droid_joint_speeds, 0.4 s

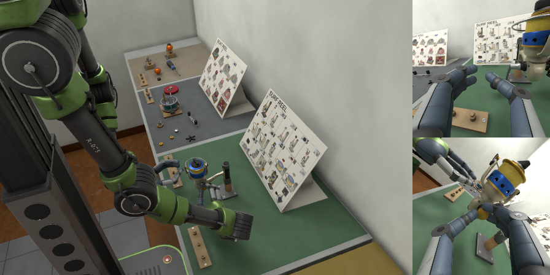R joints 8 6 48 45 -98 -91, 362 -42 879, 0 100 0, 66 0 75, 9, tips 0 -14 144, 12 10 145, -12 15 147. L joints -98 -22 66 -98 -72 -144, 302 97 888, 97 23 1, 22 -95 -21, 14, tips 0 16 145, 12 -15 147, -12 -15 147. Torso joints 793. Base. Camera 217 -796 1725, 18 76 -62, 94 -31 -10

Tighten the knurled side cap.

[0.02, 0.00, 0.00, -0.01, -0.01, -0.01, 0.90, 0.000, -0.067, 0.031, 0.000, 0.045, 0.020, 0.000, 0.068, 0.030, 0.00, 0.00, 0.00, 0.00, 0.00, 0.00, 0.89, 0.000, 0.000, 0.000, 0.000, 0.000, 0.000, 0.000, 0.000, 0.000, 0.000, 0.000, 0.000, 0.000]
